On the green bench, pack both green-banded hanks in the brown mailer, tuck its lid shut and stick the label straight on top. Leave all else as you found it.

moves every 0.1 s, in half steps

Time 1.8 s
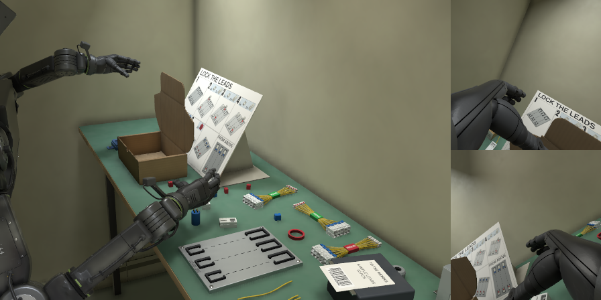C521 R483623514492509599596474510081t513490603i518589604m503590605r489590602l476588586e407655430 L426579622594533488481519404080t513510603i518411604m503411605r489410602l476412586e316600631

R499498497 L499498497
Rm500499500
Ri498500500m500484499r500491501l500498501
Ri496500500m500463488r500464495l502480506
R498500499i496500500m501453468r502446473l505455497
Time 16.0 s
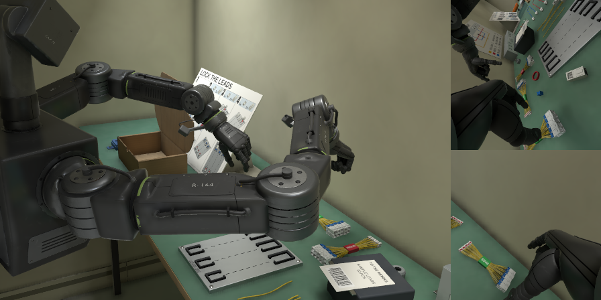C521 R562612497497599511584497555061t513489603i513589604m505537562r491534556l482533550e523582407 L511621528528593523430503571024t513486604i512435605m505463563r492466556l482467550e412575558

hold
hold
hold
hold
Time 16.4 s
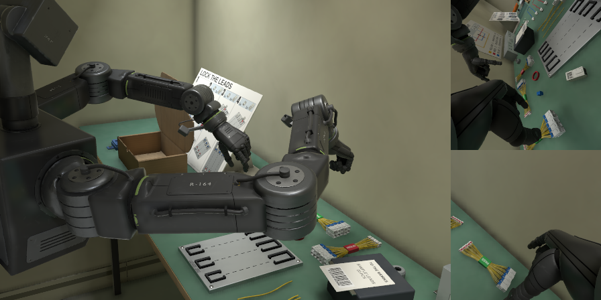C521 R562612497497599511584497555061t513489603i513589604m505537562r491534556l482533550e523582407 L510621528528593523430503571024t513486604i512435605m505463563r492466556l482467550e412575558

hold
hold
R506522513t500504501i500497501 L516506508
R518550527t500509501i500491501 L540516518
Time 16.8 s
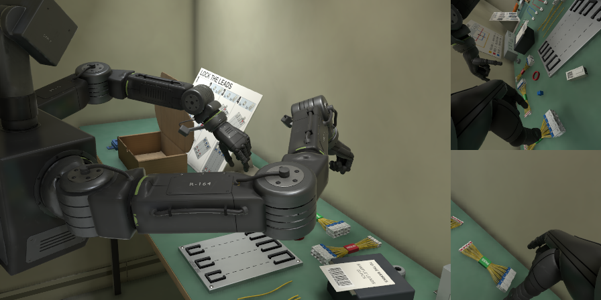C521 R562613498497599511584497555058t513491604i513587604m505537562r491534556l482533550e523582407 L511621529528593523430503571024t513486604i512435605m505463563r492466556l482467550e412575557

R528582546t500511501i500489501 L570522531
R533598558t500513500i500487500 L591526542
R524598553501498498500t500512500i500488500 L602530548
R514586539t500512500i500488500 L597538549
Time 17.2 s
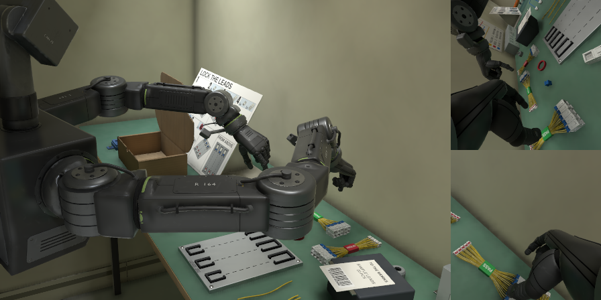C521 R567626505496599510583497555037t513505604i513573605m505537562r491534556l482533550e524587415 L523625534527594523430503572024t513486604i512435605m505463563r492466556l482467550e423582551

R504558520t500506500i500494500 L573546538501498498500
Rt501516498i501484498m500500498r500500498l500500499 L546548525
R496510505t500502500i500498500m500499500r500500499l500499500 L521536514
Rt500508499i500491499m500500499l500500499 L508520507
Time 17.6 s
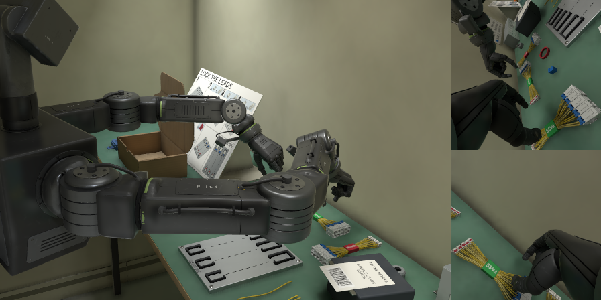C521 R568633508497599511583496556017t513518604i514559604m505537561r491534555l482533549e524591418 L534632539527594522430503571024t513486604i512435605m505463563r492466556l482467550e433590542

Rt499496501i499506501m500500501r500500501l500500501
hold
hold
Rt500498500i500502500
hold
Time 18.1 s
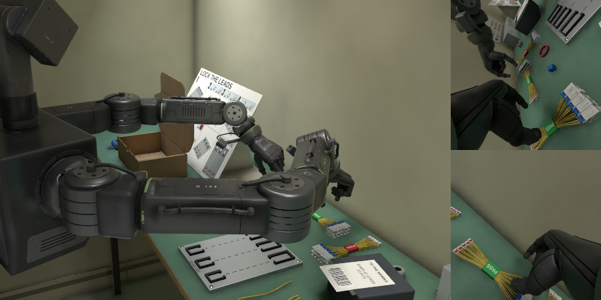C521 R568633508497599511583496556024t512515605i513565605m505537562r491534556l482533550e524591418 L534633540528593523430503571024t513486604i512435605m505463563r492466556l482467550e433591541

hold
L494498500
L494496500
hold
L496496501
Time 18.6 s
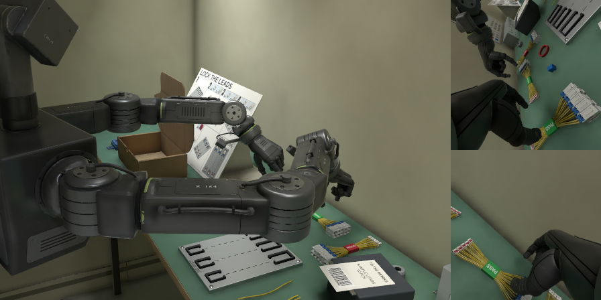C521 R568633508497599511583496556024t512514605i513565605m505537562r491534556l482533550e524591418 L534633540528593523430503571024t513486604i512435605m505463563r492466556l482467550e433590541

hold
hold
R488520509498504499500t500501500 L493522502500498500500t500499500
R480542516498508499500i500499500e500510523 L490546503i500501500e497520501
R473560522500510500500 L489566507500496500500
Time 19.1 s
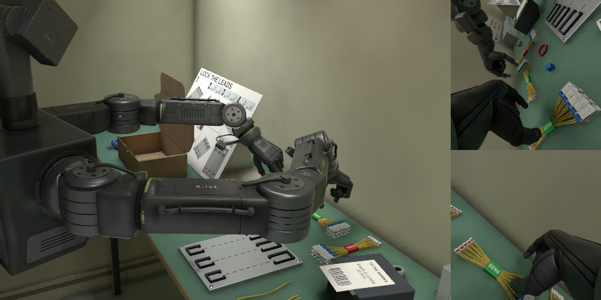C521 R567636509497599510584497554024t512514605i513565605m505537562r491534556l482533550e524591419 L534635540527593523429503571023t513485604i512435605m505463563r492466556l482467550e433592542

R476564521500510500500t500503500i500497500 L491568507t500497500i500502500
R482558515t500505500i500495500 L495560507t500495500i500505500
R488548509t500505500i500495500 L498546506
R492532504t500505500i500495500 L499530502t500496500i500504500
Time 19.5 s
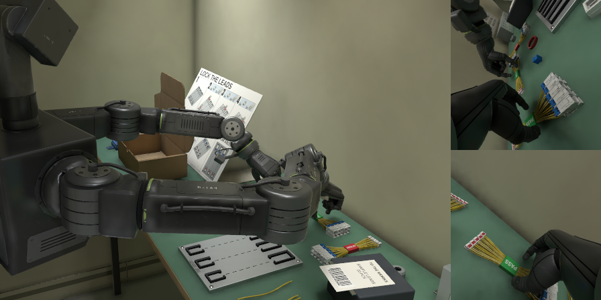C521 R564645511498599510586497551017t513518605i513560605m505537562r491534556l482533550e524595422 L533645542527593523428503570017t513481604i512439605m505463563r492466556l482467550e433596541

Rt500504500i500495500 Lt500496500i500504500
Rt500504500i500495500 Li500504500
Rt500504500i500495500 L496500501t499496500i500504500
Rt500505500i500495500 Lt500496500i500504500
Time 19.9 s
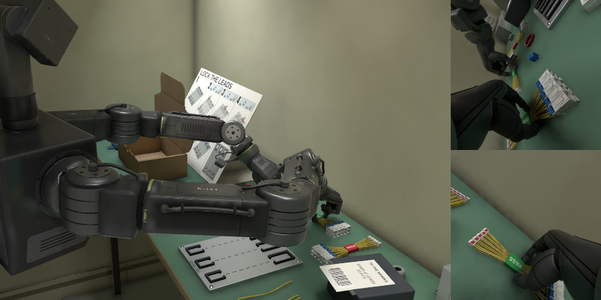C521 R563647512498599510586497550011t512522605i513555605m505537562r491534556l482533550e524596422 L533647542527593524428503570011t513478604i513443605m505463563r492466556l482467550e433598541

Rt500505500i500495500 Lt500496500i500505500
Rt501505498i501495498 Lt500496500i499500500
Rt501514495i502486495m500500498r500500498l501500498 Lt501492498i501508498m500500499r500500499l501500499
Rt502522492i504479491m500500497 Lt502484494i503516494m500500497r500500497l501500498
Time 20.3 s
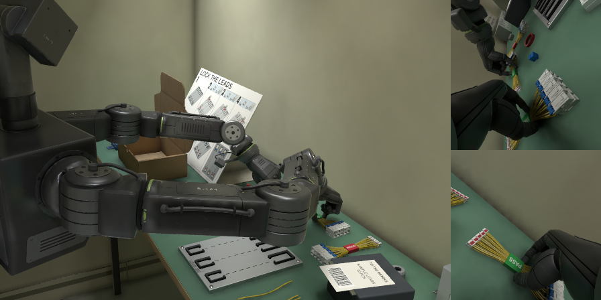C521 R564647512498599510586497551009t513523604i513553605m505537562r491534555l482533550e524596422 L533647542527593524428503570009t512475605i512445605m505463563r492466556l482467550e433598541

Rt503524491i504478491r500500497 Lt503477491i505523491
Rm500500497l501500498 Li504522491m500500497l501500498
Ri501478490m500500497r500500498 Lt500485495i498516494m500500497r500500498l501500498
Rr500500498l500500498 L494500500t504481493i491516493r500500498
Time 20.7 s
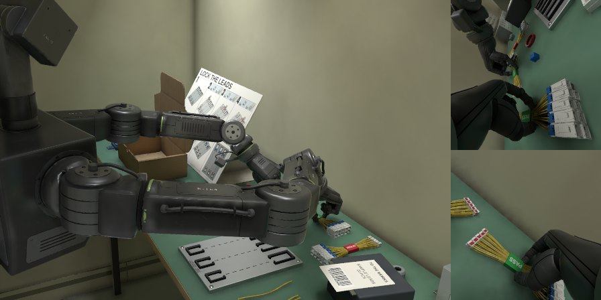C521 R563647512498599511586497551007t512525604i513552605m505537558r492534553l483533547e524596422 L533647542527593524428503570004t509473604i522449605m505463559r492466553l483467548e433598541

Rm500500497r500500498l500500498 L496480501t509479492i494519492m500500497r500500498l500500498
R498494499 L496452501t510485495i499513495r500500498l500500498
R498478499m500500498r500500498l500500498 L490424503t507489497i499508498m500500497r500500498
R496460501m500500498r500500498 L482404509t502490497r500500498l500500498e486448521
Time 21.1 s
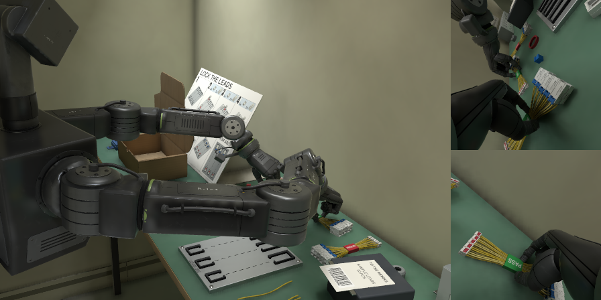C521 R564647512498599510586497550007t512525604i516552605m505537555r492534551l482533545e524595422 L533642542527593524428503570007t517475604i513447605m505463556r492466550l482467545e433595542

R492440504501496498500 L474384514t499490497m500500498r500500498e476438526
R487428512501492498500t506522492m500501498r500501498l500501499 L466370518t498491497m500499498r500499498l500499498e469426527
R472422533501484498500 L458362517t498489497i502513496
R458424555503476499500 L455358514t499487496i502515495
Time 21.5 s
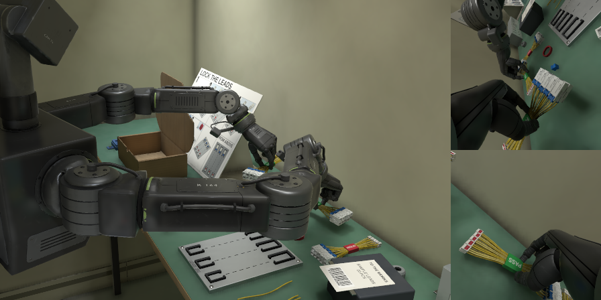C521 R562637513498599511584496553007t513525604i516552605m505538553r492534548l482534544e524592422 L529623544527593524428503570007t515474604i513446605m505462553r492466548l482466543e428584547

R443434573503472499500 L449356508t500484495i503518494r500499499l500499500
R436444581503474497500e492476559 L444358497t501481493i504519492
R440454574501480496500r500501499l500501499 L436366478t501479492i504521491l500499500e453426520
R450462559501486498500 L432376457t501478492i503522491r499499499e448426516
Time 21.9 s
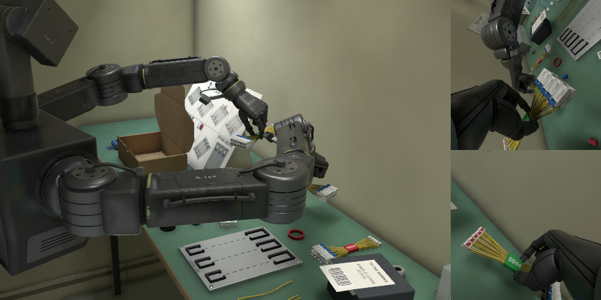C521 R554628525498599511576494565008t514525604i516552605m505538553r492535548l482534544e523588430 L522602545527593524428503569007t514474604i515447605m505462553r492465547l482465543e421573551

R468472538 L432392428e449428512
L439408409t503478491i499522490e459436503
Rt505523491r499501500 L455422410t508479492i492521490e477446492
L473434427t512480492i494522489e491456484
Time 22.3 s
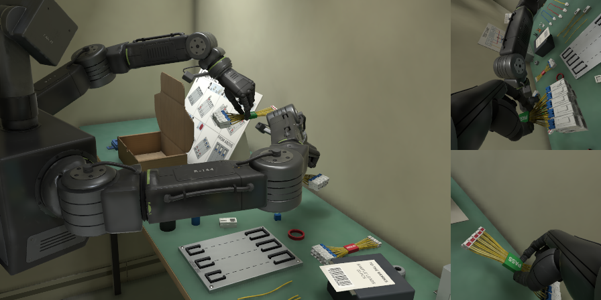C521 R550625530497599511574494567008t514525604i516552605m505538553r492536547l482535543e522586434 L512586533528593524428503569006t508473604i515447605m505462553r491464547l482465543e414562552

L485456452t512478491i501521491
R496500499500498500500 Lt506480493i503516494
L495490490t500487496i499510496
Lt502490497
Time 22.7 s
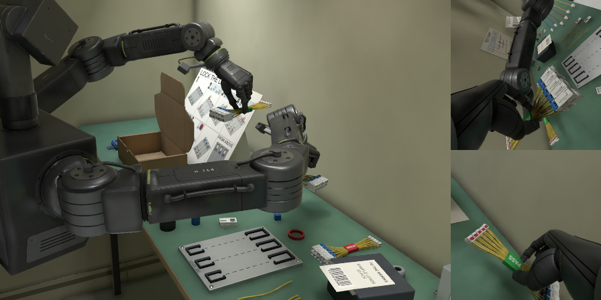C521 R550625530497599511574494568008t516525604i516552605m505538553r491536547l482535543e522586434 L511581527527593524428503570007t516474604i516447605m505462553r491464547l482465543e413558550

Lt501490497i498510497
R498498499 Li500509497
Lt499490497i501509498
hold
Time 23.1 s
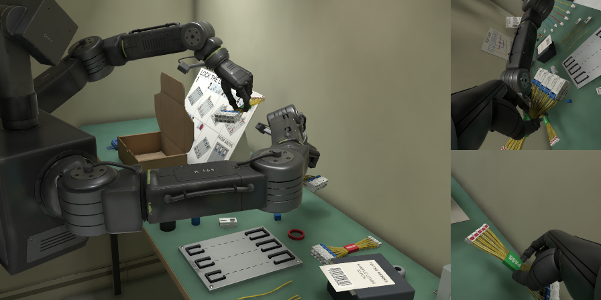C521 R550625530497599511573494568008t516525604i516552605m505538553r491536547l482535543e522586434 L511581527527593524428503570007t517474604i513446605m505462553r491464547l482465543e413558550

hold
L498500499t498491498
hold
hold
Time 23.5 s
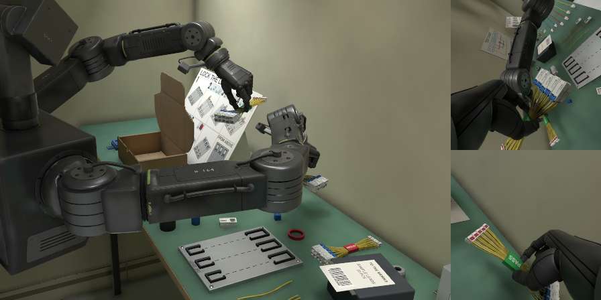C521 R550625530497599511573494568008t516525604i516552605m505538553r491536547l482535543e522586434 L511581527527593524428503570007t516474604i513446605m505462553r491464547l482465543e413558550

B499502499
B496508496
B492518491
B489528486
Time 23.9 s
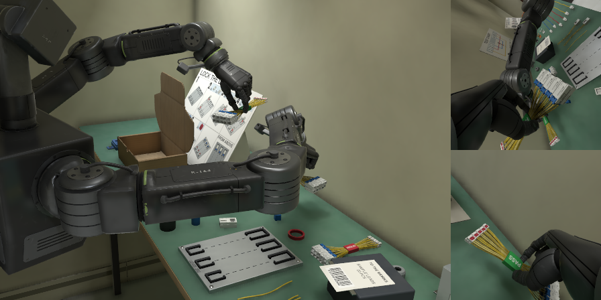C521 R548626529497599512574495567008t516525604i516552605m505538553r491536547l482535543e519586433 L509581527527593523429503570008t515474604i513446605m505462553r491464547l482465543e411558551

B485537482
Lt499491497i502511497 B481544478
B478552475
B477558472
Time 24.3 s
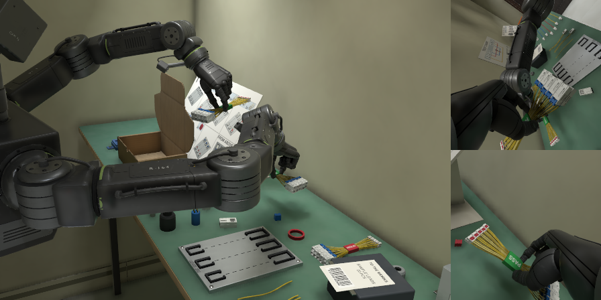C521 R535625528498599512578494562008t516525604i516552605m505538553r491536547l482535543e501586434 L496581528529593522433503575008t514475604i513446605m505462553r491464547l482465543e400558558

B475562469
B474565468
B473567467
B473567467
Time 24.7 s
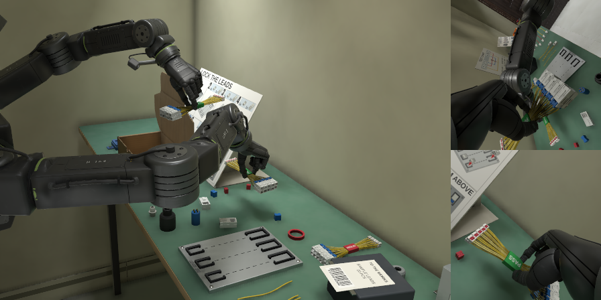C521 R516625527499599512583494555008t516525604i516552605m505538553r491536547l482535543e473586436 L477581530531593519440503580008t513475604i513446605m505462553r491464547l482465543e385558569

B474565468
L498498499 B475562470
B476558471
B478552474
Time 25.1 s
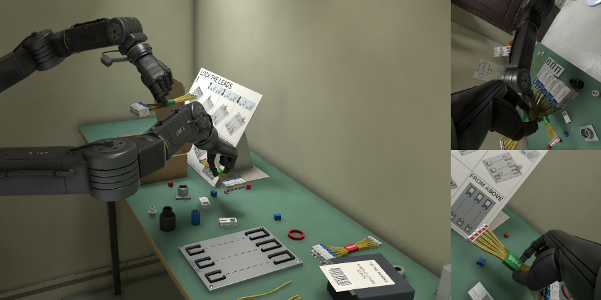C521 R498625528500599512588494547008t516525604i516552605m505538553r491536547l482535543e447586441 L459581535532593516448503585008t513475604i513446605m505462553r491464547l482465543e371558581

B482545478
B485537482
B488528486
B492518491
